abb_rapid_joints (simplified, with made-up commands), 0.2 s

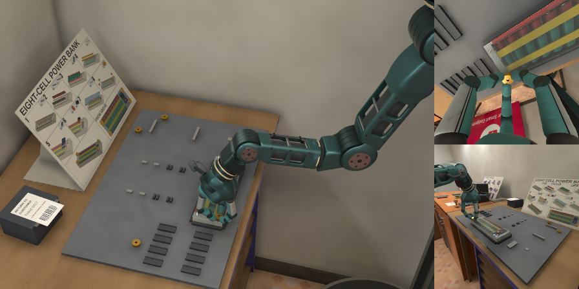R joints -21 16 87 9 -63 167, 500 183 58, 0 0 -100, -83 -56 0, 15, tips 0 -14 152, 15 9 153, -13 7 151. Torso joints 832. Base. Camera 183 1149 1267, 23 -69 -68, -95 -31 0
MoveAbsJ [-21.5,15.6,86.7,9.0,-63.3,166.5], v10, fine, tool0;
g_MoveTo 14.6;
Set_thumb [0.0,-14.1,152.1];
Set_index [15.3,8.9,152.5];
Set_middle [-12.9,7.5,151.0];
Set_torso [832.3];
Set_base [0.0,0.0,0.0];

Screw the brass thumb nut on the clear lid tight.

MoveAbsJ [-20.8,15.6,86.9,11.5,-64.1,162.6], v50, fine, tool0;
g_MoveTo 15.3;
Set_thumb [0.0,-14.7,151.8];
Set_index [16.1,8.7,152.3];
Set_middle [-13.7,7.3,150.8];
Set_base [0.1,0.0,0.0];
